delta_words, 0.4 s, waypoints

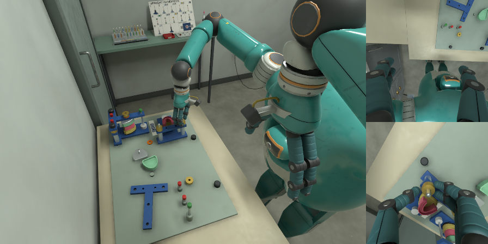R -16 600 696, 0 100 0, -44 0 -90, 28, tips 0 -23 145, 12 22 146, -12 22 147. L 155 302 248, 0 100 0, -30 0 95, 126, tips 0 75 145, 12 -74 147, -12 -74 147. Base. Camera 707, -2 66 75, 100 2 0

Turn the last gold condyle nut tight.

R left 2 ccw 55 open 1t500501500i500500500m500500500 L right 0 B500500500
